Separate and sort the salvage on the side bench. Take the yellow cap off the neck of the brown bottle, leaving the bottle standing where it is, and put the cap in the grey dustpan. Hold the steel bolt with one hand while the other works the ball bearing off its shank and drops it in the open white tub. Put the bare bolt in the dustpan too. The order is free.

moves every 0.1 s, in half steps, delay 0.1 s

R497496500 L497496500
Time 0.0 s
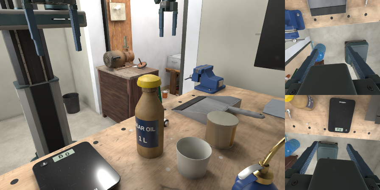C523 R448516358500600500425500434080e428453374 L531516470500600499425499434080e506453479

L494496486499500499500
L488496461497500497500
L480496428496500496500
L472496402494500494500
L469496385493500493500
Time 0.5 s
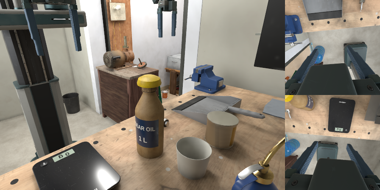C523 R447516358500600500425500434080e428453374 L528516460502600497425499434080e504453473

L468494381493500493500
L468494381493500493500
L468494381493500493500
L468494381491500495500
L469492382490500493500
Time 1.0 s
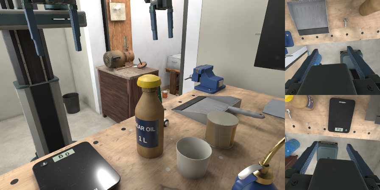C523 R448516358500600500425500434080e428453374 L520515428508599491425500434080e494453449

L470492383491500492500
L469492382493500493500
L469492382491500495500
L469492382491502495500
L469490382493502493500
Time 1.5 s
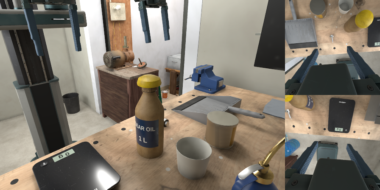C523 R447516358500600500425500434080e428453374 L512514392514598484425500434080e484453420

L470490383491500492500
L469490388491500495500
L471490395491500495500
L478490416494500494500
L483492440496500496500
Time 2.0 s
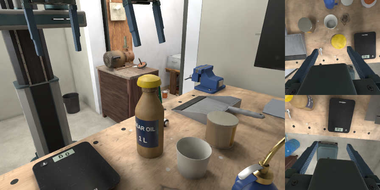C523 R447516358500600500425500434080e428453374 L505513366519596478425500434080e477453401

L489494468
L495494487
hold
hold
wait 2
R499498501
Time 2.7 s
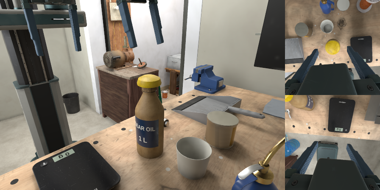C523 R447516358500600500425500434080e428453374 L504513359520595477425500434080e475453394

R499506501e501510499 L499504501e501510501
R499520501e501524499 L499520501e500524500
R499536501e501538499 L499536501e501538499
R499548501e500544500 L499548501e503544497
R499554501e500546500 L497554503e504546496
R497556503e500546500 L497554503499500499500e504546496
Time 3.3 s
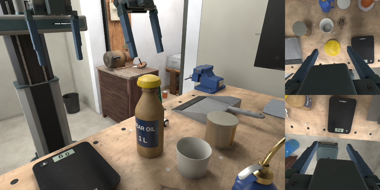C523 R447523358500600500425500434080e428460374 L504520359520595477425500434080e475460394

R497554503e500546500 L499552501e503546497
R499556501e501546499 L499552501e503546497
R499554501e501546499 L499552501e501546499
R499552501e501544499 L499550501e501544499
R499544501e501544499 L499542501e497544503
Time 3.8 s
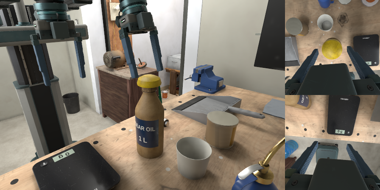C523 R447537358500600500425500434080e428475374 L504534359519596478425500434080e475475394

R499530501e501534499 L497526503e496534504
L497508503
hold
hold
hold
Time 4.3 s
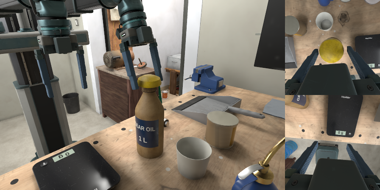C523 R447542358500600500425500434080e428479374 L504539360520595477425500434080e474479395

hold
L502496504
L502496507500500500492
hold
L499496504
L497496503500500500492
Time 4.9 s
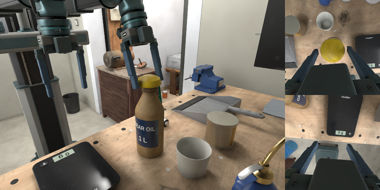C523 R447542358500600500425500434080e428479374 L504539360520595477425500434072e475479395

hold
L499496501500500500492
hold
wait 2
L499496501499500499492
hold
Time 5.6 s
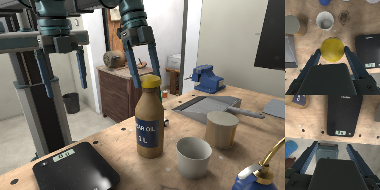C523 R447542358500600500425500434080e428479374 L504539360520595477425500434064e475479395

hold
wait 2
R499494501 L499494501
R499486501e501490499 L499486501e503490497
R499474501e501478499 L499474501e503478497
R499466501e501472499 L499466501e503472497
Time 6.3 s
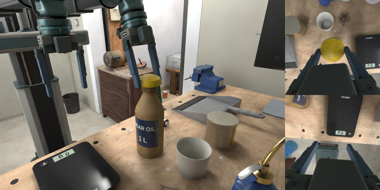C523 R447542358500600500425500434080e428479374 L504538360521595477425500434064e475479395

R499472501e501476499 L499472501e503476497
hold
hold
hold
hold
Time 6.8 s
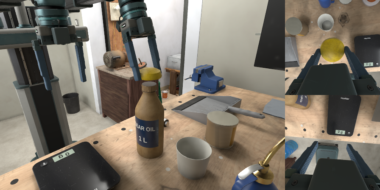C523 R447537358500600500425500434080e428474374 L504534360521595477425500434064e475474395

R493494513500498500500 L517494517
R488494527500494500500 L542494534
R483496541500492500500 L571496554
R478496549499490499500 L586496566
R477496550499488499500 L595496571
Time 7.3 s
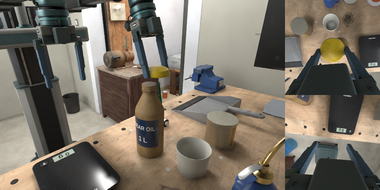C523 R446537363500600501427500432080e426474379 L513534366521595477425500434064e482474401

R476496551500488500500 L596496573
R476496551500488500500 L596496573
R474496553500488500500 L596496573
R476496551500490500500 L595496571
R476496551500490500500 L595496571
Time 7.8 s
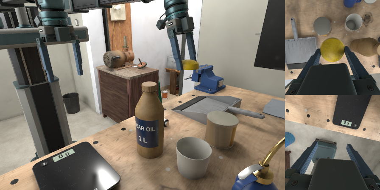C523 R440537376500600500435500424080e419474391 L538534385520595476425500434064e505474416

R477496550500488500500 L595496571
R477496550500488500500 L595496571
R477496550500490500500 L591496567
R480496544500492500500 L581496560
R482496533500492500500 L560494547
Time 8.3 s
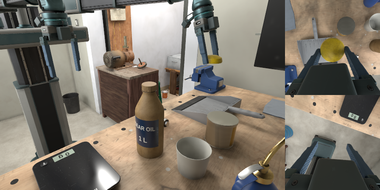C523 R434537389500600499443500418080e413474404 L564534404520595476425500434064e529474432

R488496522 L539494532
R492496512 L517494514
hold
hold
hold
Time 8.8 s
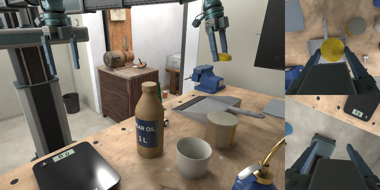C523 R432537394500600499446500416080e410474409 L574534411521595476425500434064e538474438

R497498500 L497498500501500501500
R497504500e503508497 L497504500e504508498
R499516501e503518497 L497514500e501518499
R499526501e503530497 L496524502e500530500
R497536500e503538497 L499534501e500538500
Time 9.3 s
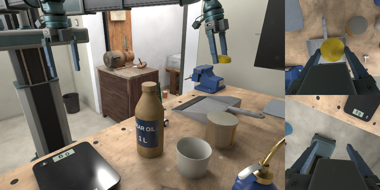C523 R432540395500600500446500416080e411476408 L574537411520595477425500434064e538476437

R497546500e501544496 L499542501e504544498
R497554500e503546497 L499552501e504546496
R499556501e503546497 L497552500e506546494
R499554501e503544497 L497552500e504544496
R497556500e503544497 L497552500e503544497
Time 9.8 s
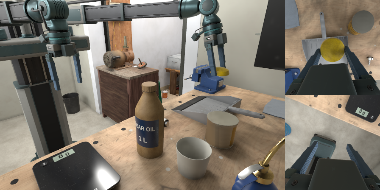C523 R432552394500600500446500416080e411487408 L574549411519596478425500434064e539487437

R497556500e501544496 L497552500e501544499
R497554500e503544497 L497550500e500544500
R499554501e503544497 L497550500e500544500
R499554501e501546499 L499550501e500546500
R497558500e503546497 L499554501e501546499
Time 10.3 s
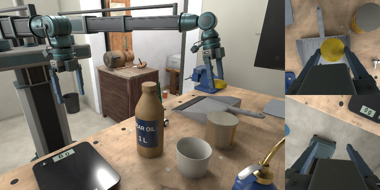C523 R432564394500600500446500416080e411500408 L574562411519596478425500434064e539500437

R497556500e500546497 L499552501e501546499
R497556500e501544499 L497550500e500544500
R499554501e501546499 L497550500e500546500
R499554501e501544499 L497550500e500544500
R497554500e501544499 L497550500e501544499
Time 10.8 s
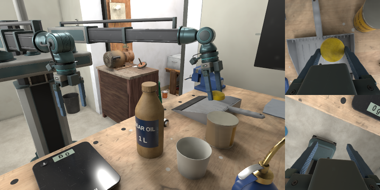C523 R432577394500600500446500416080e411512408 L574574411519596478425500434064e539512437

R497556500e500544497 L497552500e501544499
R497556500e500546497 L499552501e501546499
R499554501e501546499 L499550501e500546500
R499554501e501546499 L499550501e500546500
R497548500e501544499 L497544500e497544503
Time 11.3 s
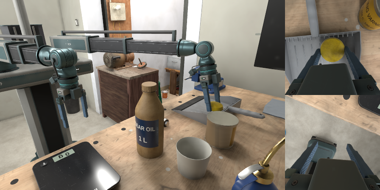C523 R432589394500600500446500416080e411525408 L574587411519596478425500434064e539525437

R497538500e500542497 L497534500e496542504
R497524500e501526499 L497520500e497526503
Re501512499 Le499512501
R499498501 L499496501
hold
